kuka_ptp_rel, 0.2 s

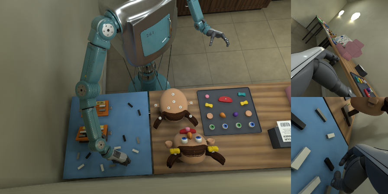R joints 29 51 -27 42 105 -40 -103, 488 -577 20, 29 -31 -91, 73 68 0, 9, tips 17 30 106, 18 64 108, 7 44 74. L joints -36 41 -7 83 38 47 93, 302 410 79, 77 -63 0, -63 -77 2, 96, tips 15 12 123, 21 -106 124, 4 -106 125. Torso joints 437. Base. Camera 648 -445 1114, -33 20 -92, 63 77 -6

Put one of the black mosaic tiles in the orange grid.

R: PTP_REL {A1 0.45, A2 -1.40, A3 0.75, A4 -2.52, A5 0.65, A6 -0.78, A7 -3.28}
R: GRIP(9.2)
